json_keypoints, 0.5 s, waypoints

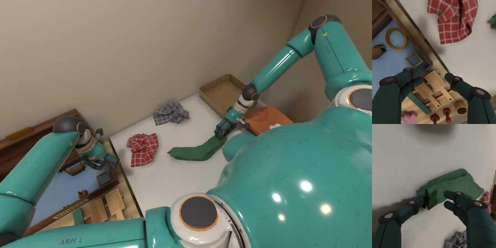R 340 -102 835, 0 54 -84, -1 84 54, 37, tips 0 -28 145, 12 27 146, -12 27 146. L 419 397 951, 0 0 -100, -63 -78 0, 41, tips 0 30 145, 12 -28 147, -12 -29 147. Base. Camera 1 254 1545, 55 -27 -79, -53 -85 -8
{"right": {"points": [339.7, -167.1, 935.5, 339.7, -125.9, 819.3, 339.3, -77.8, 850.4], "thumb": [0.0, -27.5, 145.3], "index": [11.5, 26.5, 146.4], "middle": [-11.5, 27.1, 146.5]}, "left": {"points": [420.0, 397.2, 1071.4, 400.3, 373.4, 951.5, 438.6, 420.9, 951.3], "thumb": [0.0, 29.7, 145.3], "index": [11.5, -28.3, 146.6], "middle": [-11.5, -28.6, 146.8]}, "base": [0.0, 0.0, 0.000]}

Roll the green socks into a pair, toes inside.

{"right": {"points": [337.6, -200.1, 1058.7, 337.0, -206.4, 935.5, 337.9, -149.8, 946.0], "thumb": [0.0, -27.2, 145.5], "index": [11.5, 26.7, 146.4], "middle": [-11.5, 27.3, 146.3]}, "left": {"points": [400.3, 255.4, 1036.3, 384.1, 229.4, 916.3, 415.9, 281.3, 916.2], "thumb": [0.0, 29.8, 145.2], "index": [11.5, -28.0, 146.5], "middle": [-11.5, -28.7, 146.8]}}
